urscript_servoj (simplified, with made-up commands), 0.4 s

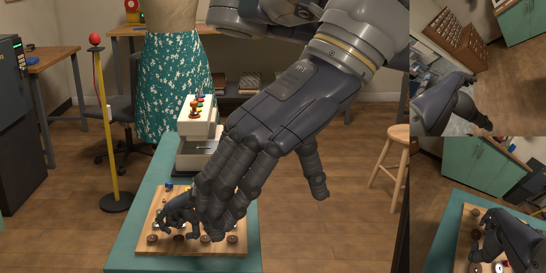R joints 20 29 -78 71 -8 -67 89, 510 -49 25, 5 12 -99, 91 -42 -1, 25, tips 16 19 107, 16 75 107, 6 44 75, -10 40 66, -21 39 60. L joints -3 105 73 106 -72 -99 -83, 379 471 450, 0 0 -100, -96 -29 0, 96, tips 15 12 123, 21 -106 124, 4 -106 125, -13 -107 122, -28 -104 102. Torso joints 672. Base. Camera 437 805 661, 0 -92 -39, -100 2 -4
right: servoj([0.3443, 0.5068, -1.3589, 1.2436, -0.1431, -1.1693, 1.5562])
right: rq_move(188)
right: set_thumb([0.016, 0.019, 0.107])
right: set_index([0.016, 0.075, 0.107])
right: set_middle([0.006, 0.044, 0.075])
right: set_ring([-0.010, 0.040, 0.066])
right: set_little([-0.021, 0.039, 0.060])
left: servoj([-0.0532, 1.8404, 1.2780, 1.8533, -1.2606, -1.7307, -1.4558])
left: rq_move(0)
left: set_thumb([0.015, 0.012, 0.123])
left: set_index([0.021, -0.106, 0.124])
left: set_middle([0.004, -0.106, 0.125])
left: set_ring([-0.013, -0.107, 0.122])
left: set_little([-0.028, -0.104, 0.102])
set_torso([0.672])
set_base([0.000, 0.000, 0.0000])

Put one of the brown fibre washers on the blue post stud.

right: servoj([0.3454, 0.5064, -1.3591, 1.2453, -0.1431, -1.1706, 1.5548])
right: rq_move(193)
right: set_thumb([0.016, 0.021, 0.107])
right: set_index([0.016, 0.073, 0.108])
right: set_little([-0.021, 0.039, 0.059])
left: servoj([-0.0535, 1.8407, 1.2765, 1.8550, -1.2616, -1.7324, -1.4567])
set_base([0.000, 0.000, -0.0001])
